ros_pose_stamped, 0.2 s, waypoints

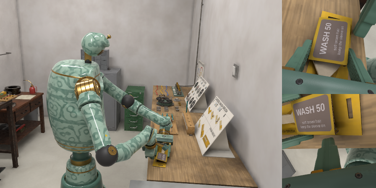R 399 -171 31, 23 45 -86, -30 -81 -50, 0. L 465 -139 21, -25 -72 -64, -94 34 -1, 61. Base. Camera 88 -1390 729, 18 95 -26, 98 -18 3
right_pose: {position: {x: 0.3991, y: -0.1714, z: 0.0306}, orientation: {x: -0.949, y: 0.177, z: -0.073, w: 0.251}}
right_gripper: {position: 0.0000}
left_pose: {position: {x: 0.4653, y: -0.1389, z: 0.0212}, orientation: {x: 0.521, y: -0.742, z: 0.246, w: 0.344}}
left_gripper: {position: 0.0615}
base: {forward: 0.0000, left: 0.0000, turn_left: 0.000}

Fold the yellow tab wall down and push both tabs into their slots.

right_pose: {position: {x: 0.4058, y: -0.1736, z: 0.0482}, orientation: {x: -0.949, y: 0.177, z: -0.073, w: 0.251}}
left_pose: {position: {x: 0.4659, y: -0.1394, z: 0.0208}, orientation: {x: 0.523, y: -0.741, z: 0.247, w: 0.342}}
left_gripper: {position: 0.0595}
